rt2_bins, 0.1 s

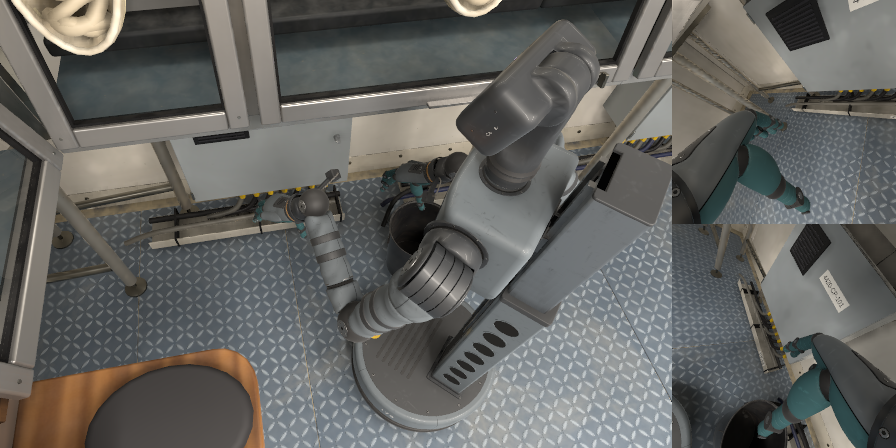R 261 -191 618, 0 0 -100, 100 0 0, 96, tips 15 -12 123, 23 106 124, 6 106 125, -10 40 66, -22 39 60. L 457 77 656, 0 0 -100, -100 0 0, 96, tips 15 12 123, 21 -106 124, 4 -106 125, -13 -107 122, -28 -104 102. Camera 42 513 1642, 27 -44 -86, -83 -56 3

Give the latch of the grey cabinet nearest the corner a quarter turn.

0 128 128 121 128 128 128 0 128 128 128 128 128 128 128 128 128 128 128 128 128 128 128 128 128 121 128 128 128 0 128 128 128 128 128 128 128 128 128 128 128 128 128 128 128
